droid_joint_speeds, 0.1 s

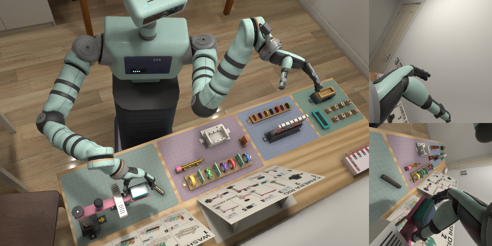R joints 73 41 -36 86 108 -84 -41, 600 -66 232, 53 9 -84, -24 97 -5, 80, tips 13 -7 104, 18 86 105, 3 86 105. L joints 105 8 33 110 -6 -122 99, 492 348 659, 99 -6 -12, -7 -100 -3, 81, tips 13 10 103, 18 -89 104, 3 -89 105. Torso joints 225. Base. Camera 854 -74 1172, -46 19 -87, 13 98 14

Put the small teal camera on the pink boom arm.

[0.08, 0.08, -0.06, 0.11, -0.06, -0.05, 0.20, 0.01, 0.000, 0.000, 0.000, 0.000, 0.000, 0.000, 0.000, 0.000, 0.000, 0.00, 0.00, 0.00, 0.00, 0.00, 0.00, 0.00, 0.00, 0.000, 0.000, 0.000, 0.000, 0.000, 0.000, 0.000, 0.000, 0.000, 0.000, 0.000, 0.000, 0.00]
